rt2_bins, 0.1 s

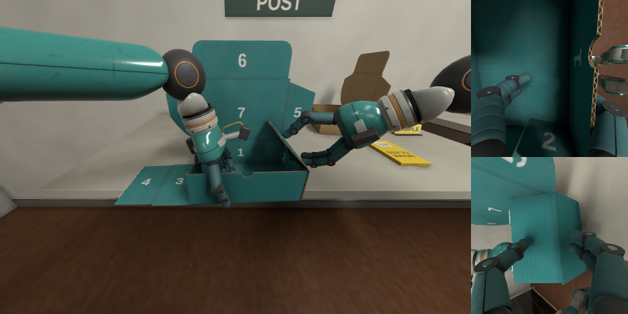R 519 -144 902, 44 68 -59, -1 -65 -76, 62, tips 0 -41 145, 12 39 147, -12 39 146. L 481 19 820, 2 -27 -96, -100 2 -3, 75, tips 0 48 146, 12 -35 146, -12 -53 145. Base. Head 0 30. Camera 198 0 1060, 87 0 -50, 0 -100 0

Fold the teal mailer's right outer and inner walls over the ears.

0 128 132 120 110 130 128 128 128 128 128 128 128 128 128 128 128 128 128 128 128 128 128 139 128 127 128 128 128 128 128 128 128 128 128 128 128 128
